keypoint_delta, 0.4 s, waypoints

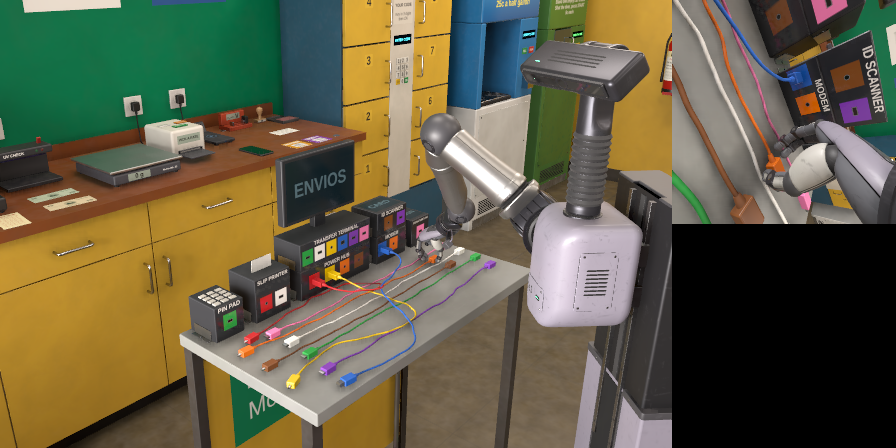R 256 751 1679, 16 96 24, -82 -1 58, 26, tips 13 20 104, 20 59 105, 6 59 105, -8 34 55. Base. Camera 1617, 0 36 93, 100 1 0

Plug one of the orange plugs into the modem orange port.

R500500501496499500503500495t500503500i500496500m500496500r500500500 B500500500
